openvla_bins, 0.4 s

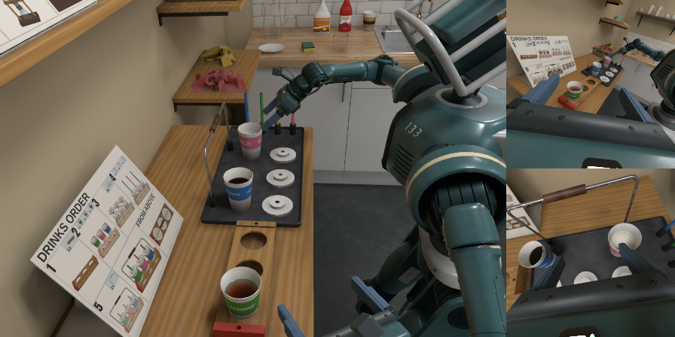R 41 -162 1333, -68 57 46, 8 -57 82, 100. L 100 190 595, -37 -37 85, 92 -26 29, 110. Base. Camera 827, -5 -82 -57

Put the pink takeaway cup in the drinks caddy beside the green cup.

106 108 181 129 141 137 231 128 128 128 128 128 128 255 128 128 128
